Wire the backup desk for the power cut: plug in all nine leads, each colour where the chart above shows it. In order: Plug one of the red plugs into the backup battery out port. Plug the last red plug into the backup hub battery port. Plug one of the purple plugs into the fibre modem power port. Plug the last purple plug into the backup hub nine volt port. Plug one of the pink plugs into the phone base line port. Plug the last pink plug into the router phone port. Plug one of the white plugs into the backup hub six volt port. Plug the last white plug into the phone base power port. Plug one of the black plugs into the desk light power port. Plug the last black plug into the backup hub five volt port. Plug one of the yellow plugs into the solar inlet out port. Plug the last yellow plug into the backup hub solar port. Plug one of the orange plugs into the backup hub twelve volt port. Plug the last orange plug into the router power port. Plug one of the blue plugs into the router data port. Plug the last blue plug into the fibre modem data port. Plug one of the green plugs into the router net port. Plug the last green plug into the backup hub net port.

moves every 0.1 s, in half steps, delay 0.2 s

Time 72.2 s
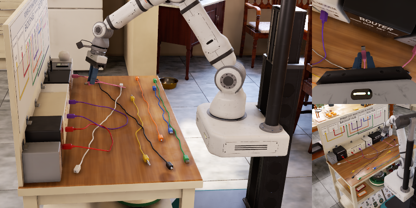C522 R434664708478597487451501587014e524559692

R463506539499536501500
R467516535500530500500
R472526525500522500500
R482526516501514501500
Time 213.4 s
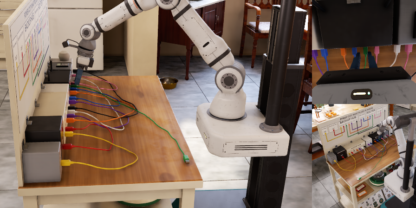C522 R420665708473596495483500598022e515566691

R569488419499472499500
R573496413499470499500
R573498410500470500500
R573498410500472500500
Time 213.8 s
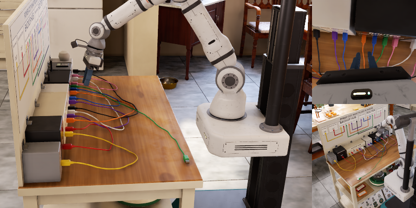C522 R433661692474596490465500594022e525557685

R574500412499472499500
R574500412500470497500
R574500412501470499500
R573500410500472500500
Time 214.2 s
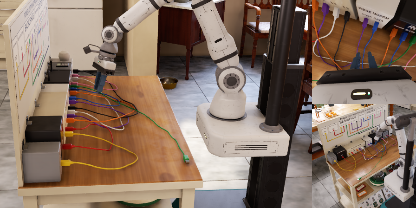C522 R448661673477596485446500584022e536551678

R573500413499472499500
R571498412499470499500
R573498410499470499500
R574500412499472499500
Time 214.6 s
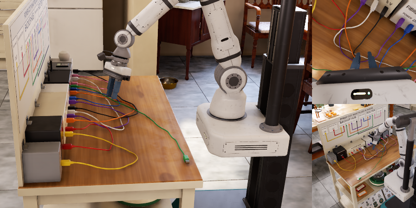C522 R463661655481596482429499571022e546546673

R574500412499472499500
R573500410499470499500
R573500410499470499500
R573498410499470499500
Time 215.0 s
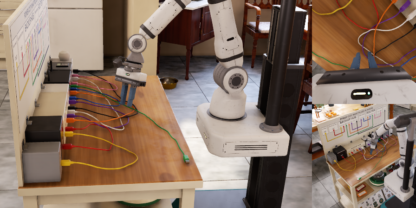C522 R479661636485596478416500554022e555544669

R573498410500472500500
R573500410500472500500
R573500410499470499500
R571498409499470499500
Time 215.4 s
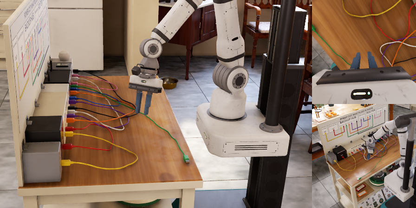C522 R495661617490597476406499535022e561543666

R573498408499472499500
R574500409499472499500
R573500410499470499500
R570506413499472499500
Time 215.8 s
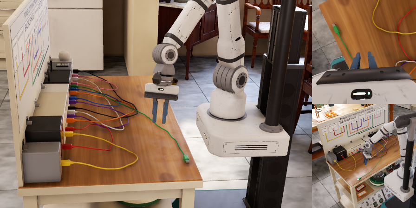C522 R510661598496597474401499515022e564543662

R565514417499474499500
R556528428499478499500
R549538440499480499500
R533536456499486499500
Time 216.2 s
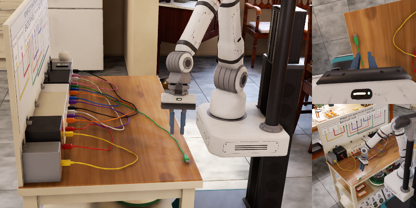C522 R524663581501597474400500495022e564544654

R520526474500492500500
R508512488
hold
hold
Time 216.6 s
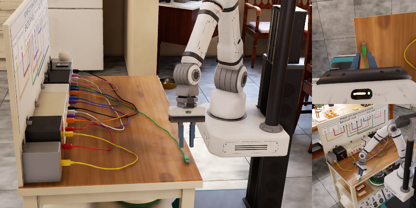C522 R531670573503597475401500486022e562547645

R500500500
R500502500
R499514499
R499528496499498499500
R499540493
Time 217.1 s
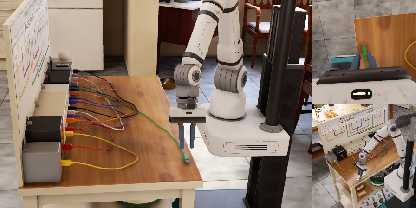C522 R531670573503597474401500486022e562547645

R497542494500498500500
R499534496
R500520497
R501508499
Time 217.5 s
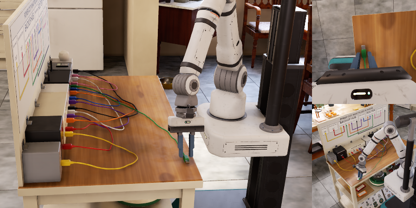C522 R530678572504597474401500485022e558550639

hold
hold
R500500500500500500478
hold
hold
